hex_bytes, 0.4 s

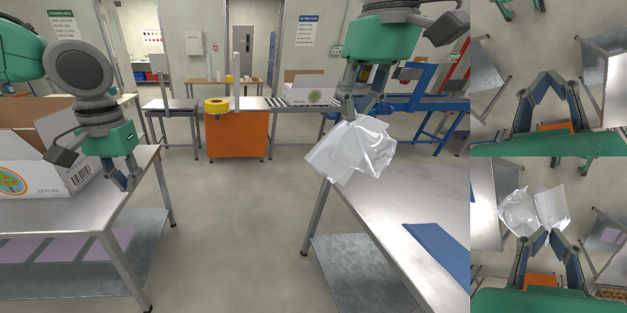R 202 101 307, 0 100 0, -100 0 0, 2. L -218 245 291, 0 100 0, -100 0 1, 0. Base. Head 0 31. Camera 1390, 0 52 86, 100 0 0

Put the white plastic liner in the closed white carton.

7FE7FF801800800800FFF7FE7FF801800800800FFFB2E7FC813800800
